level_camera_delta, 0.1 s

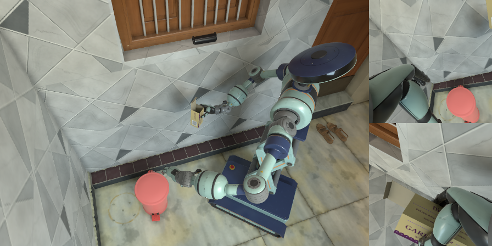R 99 1350 1117, -64 -13 -75, -76 4 64, 59, tips 15 10 124, 21 84 125, 4 84 125, -13 86 122. L -45 1331 642, -5 100 6, 70 8 -71, 96, tips 15 12 123, 21 -106 124, 4 -106 125, -13 -107 122. Camera 2301, 1 79 61, 100 -1 0

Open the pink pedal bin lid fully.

R500500500500500500485t500513499i500495500m500494499r500499500 L500500496499499500500
